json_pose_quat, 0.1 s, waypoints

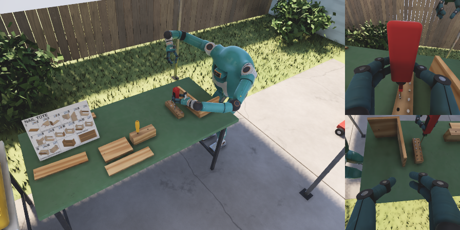R 466 -275 299, 10 59 -80, 100 -5 8, 28, tips 0 -23 146, 12 22 147, -12 22 147. L 640 27 187, 14 -97 -21, -99 -15 0, 35, tips 0 25 145, 12 -27 146, -12 -27 146. Base. Camera 1545 1197 1359, -44 -58 -68, -83 56 5
{"right": {"position": [0.466, -0.275, 0.299], "rotation": [0.188, -0.677, -0.664, -0.255], "gripper": 0.028, "thumb": [0.000, -0.023, 0.146], "index": [0.012, 0.022, 0.147], "middle": [-0.012, 0.022, 0.147]}, "left": {"position": [0.640, 0.027, 0.187], "rotation": [0.410, 0.589, -0.509, 0.475], "gripper": 0.035, "thumb": [0.000, 0.025, 0.145], "index": [0.012, -0.027, 0.146], "middle": [-0.012, -0.027, 0.146]}, "base": [0.000, 0.000, 0.000]}

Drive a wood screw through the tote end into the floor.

{"right": {"position": [0.465, -0.275, 0.299], "rotation": [0.191, -0.676, -0.663, -0.259], "gripper": 0.029, "thumb": [0.000, -0.024, 0.146], "index": [0.012, 0.023, 0.147]}, "left": {"position": [0.640, 0.027, 0.182], "rotation": [0.410, 0.590, -0.509, 0.474], "gripper": 0.021, "thumb": [0.000, -0.012, 0.125], "index": [0.012, 0.006, 0.133], "middle": [-0.012, 0.006, 0.132]}, "base": [-0.001, 0.000, 0.000]}
